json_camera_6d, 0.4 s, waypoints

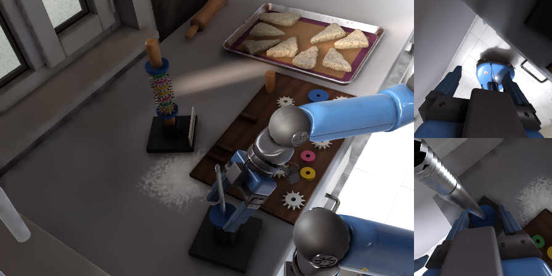R 32 147 831, -53 75 39, -41 -63 66, 70. L 179 288 723, 10 69 72, 14 -72 67, 94. Base. Camera 818, -10 -69 -72
{"right": {"position": [0.032, 0.147, 0.831], "rotation": [-0.744, -0.193, -0.640, -0.407, -0.628, 0.663], "gripper": 0.070}, "left": {"position": [0.179, 0.288, 0.723], "rotation": [-0.985, -0.030, 0.171, 0.139, -0.725, 0.675], "gripper": 0.094}, "base": [0.000, 0.000, 0.000]}

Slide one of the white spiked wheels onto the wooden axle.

{"right": {"position": [0.076, 0.112, 0.850], "rotation": [-0.752, -0.208, -0.625, -0.379, -0.639, 0.669], "gripper": 0.048}, "left": {"position": [0.179, 0.288, 0.723], "rotation": [-0.985, -0.030, 0.171, 0.139, -0.725, 0.675], "gripper": 0.094}, "base": [0.000, 0.000, 0.000]}
